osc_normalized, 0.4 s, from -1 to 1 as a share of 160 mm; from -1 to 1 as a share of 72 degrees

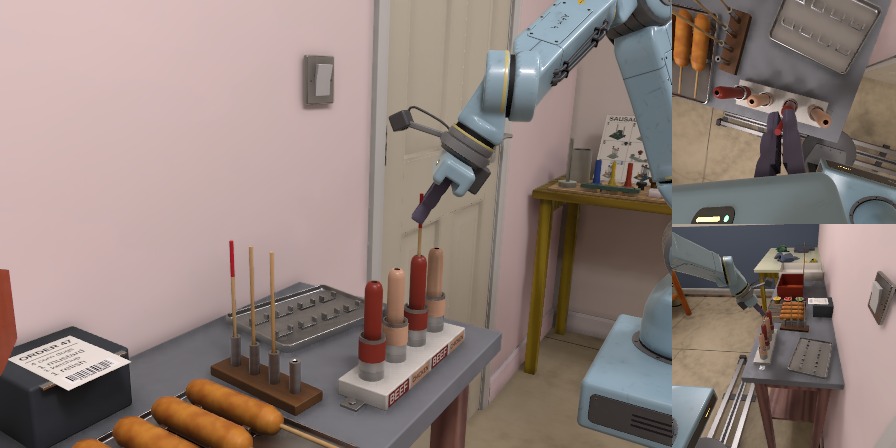R 375 384 208, 47 22 -86, 43 -90 0, 3. Base. Camera 36 1100 386, 54 -81 -24, -83 -56 1

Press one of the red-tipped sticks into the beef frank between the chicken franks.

[0.002, 0.000, -0.017, 0.000, 0.000, 0.000, 0.39, 0.000, 0.000, 0.000]
